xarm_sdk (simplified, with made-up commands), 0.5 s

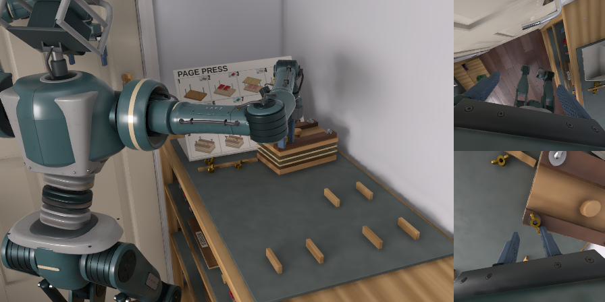R 295 -524 124, 0 0 -100, 95 -32 0, 40. L 389 150 310, 0 0 -100, 0 -100 0, 110. Base. Camera -982 -743 708, 86 27 -43, 28 -96 -4
right.set_servo_cartesian([294.8, -524.2, 123.5, 179.9, -0.1, 71.4])
right.set_gripper_position(311)
left.set_servo_cartesian([388.8, 150.0, 310.1, 180.0, 0.0, 0.0])
left.set_gripper_position(850)
base.move(0.0, 0.0, 0.0)

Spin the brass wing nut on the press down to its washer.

right.set_servo_cartesian([276.3, -493.4, 122.9, 180.0, 0.0, 71.4])
right.set_gripper_position(309)
left.set_servo_cartesian([388.6, 150.1, 309.9, 180.0, -0.1, 0.0])
base.move(-0.2, 0.0, 0.0)
